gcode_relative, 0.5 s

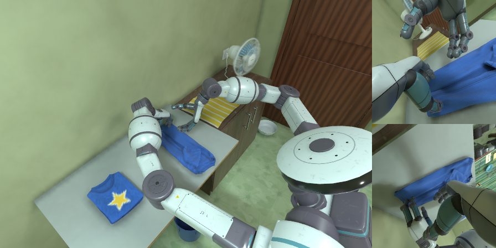R 804 -216 161, 82 47 -32, -47 26 -84, 98, tips 21 -2 154, 30 117 155, 6 117 155. L 891 -185 58, 5 1 -100, 10 99 1, 72, tips 21 -12 153, 30 -104 155, 6 -104 155. Camera 267 518 970, 40 -61 -69, -84 -54 0

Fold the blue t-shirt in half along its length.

T1 G91 G1 X26.9 Y-11.5 Z29.5 A-15.5 B-14.8 C22.6 S98.5
T2 G91 G1 X0.0 Y0.0 Z0.0 A0.0 B0.0 C0.0 S72.3
